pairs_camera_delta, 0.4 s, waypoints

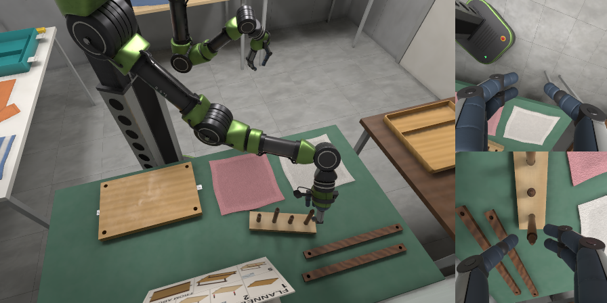R 294 204 873, 4 60 80, 0 -80 60, 35, tips 0 -27 146, 12 26 147, -12 26 147. L 144 -400 1168, 4 59 80, 89 -39 24, 36, tips 0 27 145, 12 -26 147, -12 -25 146. Base. Camera 1773, -4 -60 -80

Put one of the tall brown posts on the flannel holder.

R: position x=+2 y=+21 z=+29 rotation rx=-0.1 ry=+0.1 rz=-0.1 grip=+1 thumb thumb_x=+0 thumb_y=+0 thumb_z=+0 index index_x=+0 index_y=+0 index_z=+0 middle middle_x=+0 middle_y=+0 middle_z=+0 | L: position x=+0 y=+0 z=+0 grip=+1 thumb thumb_x=+0 thumb_y=+0 thumb_z=+0 index index_x=+0 index_y=+0 index_z=-1 middle middle_x=+0 middle_y=+0 middle_z=+0
